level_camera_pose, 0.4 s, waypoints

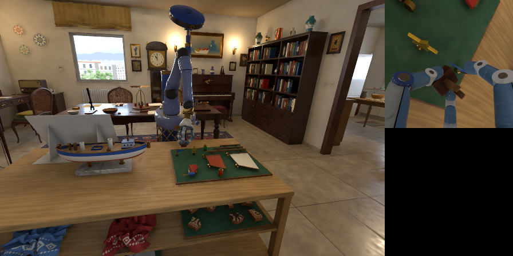R -39 422 1022, -7 83 -56, -94 -24 -23, 38, tips 0 -18 146, 29 16 146, -24 18 149. Base. Camera 507, 1 31 95, 100 -2 0
R490606505493583444406476477038t500500500i500500500m500500500 B500500500

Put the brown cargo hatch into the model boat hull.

R459586497493585447401502517023t500507497m507491497
